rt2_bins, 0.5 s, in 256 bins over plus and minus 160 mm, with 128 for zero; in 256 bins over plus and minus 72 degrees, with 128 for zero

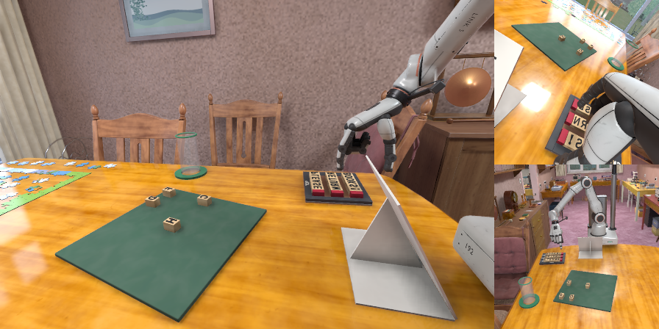R 300 -354 119, -1 16 -99, 100 5 -1, 73, tips 22 3 177, 21 132 178, 9 62 105, -14 57 93, -30 55 85. Base. Camera 471 361 376, 23 -91 -35, -97 -23 -4

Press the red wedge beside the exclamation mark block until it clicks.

0 99 136 144 128 128 128 68 127 118 126 128 139 127 128 128 128 128 128 128 128 128 128 128 128 128
